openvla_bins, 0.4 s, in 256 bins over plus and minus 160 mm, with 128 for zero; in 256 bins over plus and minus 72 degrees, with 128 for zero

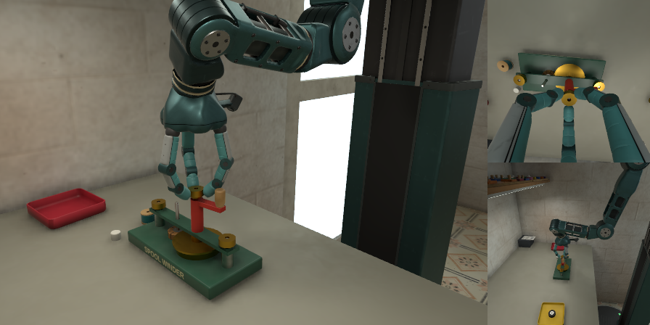R -74 36 563, -1 95 31, 34 29 -89, 23, tips 0 -19 153, 17 10 153, -19 11 152. Base. Camera 340, 0 -95 -31

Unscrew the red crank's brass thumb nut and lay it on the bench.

128 128 128 128 51 102 10 128 132 126 123 125 126 133 125 126 128 128 128
